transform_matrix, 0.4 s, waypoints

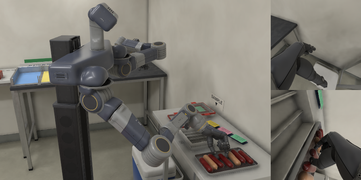R 592 -92 22, 26 -64 -72, 93 38 0, 15, tips 16 26 124, 15 68 126, 6 44 75, -10 40 66, -22 39 60. L 165 626 201, 45 -30 -84, -37 -92 13, 96, tips 15 12 123, 21 -106 124, 4 -106 125, -13 -107 122, -28 -104 102. Base. Camera 361 -1078 694, -14 92 -36, 99 14 -1
right matrix: -0.275 0.925 0.261 0.592 0.665 0.379 -0.643 -0.092 -0.694 -0.004 -0.720 0.022; gripper: 0.015; thumb: 0.016 0.026 0.124; index: 0.015 0.068 0.126; middle: 0.006 0.044 0.075; ring: -0.010 0.040 0.066; little: -0.022 0.039 0.060
left matrix: 0.812 -0.374 0.449 0.165 -0.256 -0.918 -0.302 0.626 0.525 0.130 -0.841 0.201; gripper: 0.096; thumb: 0.015 0.012 0.123; index: 0.021 -0.106 0.124; middle: 0.004 -0.106 0.125; ring: -0.013 -0.107 0.122; little: -0.028 -0.104 0.102
base: 0.000 0.000 0.000

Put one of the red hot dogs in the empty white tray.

right matrix: -0.280 0.922 0.267 0.592 0.663 0.386 -0.642 -0.091 -0.695 -0.003 -0.719 0.020; thumb: 0.015 0.025 0.124; little: -0.022 0.039 0.059
left matrix: 0.811 -0.374 0.450 0.165 -0.256 -0.919 -0.301 0.626 0.525 0.129 -0.841 0.201
